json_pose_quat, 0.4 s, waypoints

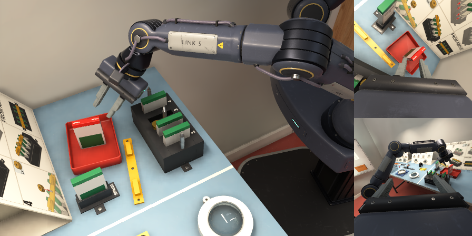R 223 -141 1185, 55 82 -15, 81 -57 -13, 110. L 714 29 999, 58 1 -82, 65 -62 45, 33. Camera 653 658 1603, -13 -67 -73, -97 22 -3
{"right": {"position": [0.223, -0.141, 1.185], "rotation": [0.345, -0.693, -0.311, -0.552], "gripper": 0.110}, "left": {"position": [0.714, 0.029, 0.999], "rotation": [0.129, 0.857, 0.418, 0.273], "gripper": 0.033}}

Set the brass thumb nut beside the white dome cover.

{"right": {"rotation": [0.344, -0.692, -0.311, -0.553]}, "left": {"position": [0.682, 0.034, 1.005], "rotation": [0.135, 0.767, 0.602, 0.177]}}
